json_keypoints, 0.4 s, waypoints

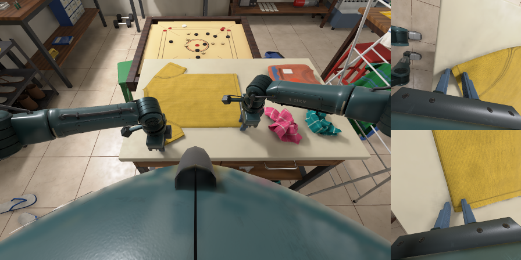R 519 -183 795, 13 1 -99, 99 1 13, 26. L 429 120 795, 12 0 -99, 99 0 12, 28. Base. Head 0 55. Camera 97 0 1354, 58 0 -82, 0 -100 0
{"right": {"points": [503.0, -184.1, 913.9, 496.3, -183.7, 791.9, 541.8, -183.1, 798.0]}, "left": {"points": [413.9, 120.3, 913.9, 452.4, 120.1, 797.8, 404.8, 120.2, 791.9]}, "base": [0.0, 0.0, 0.000], "head": [0.001, 0.961]}

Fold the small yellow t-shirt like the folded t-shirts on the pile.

{"right": {"points": [505.2, -185.3, 921.5, 503.6, -184.8, 799.8, 544.3, -184.3, 806.2]}, "left": {"points": [415.7, 122.5, 920.4, 455.6, 122.7, 805.2, 412.4, 122.4, 798.5]}, "base": [0.3, 0.0, 0.000]}
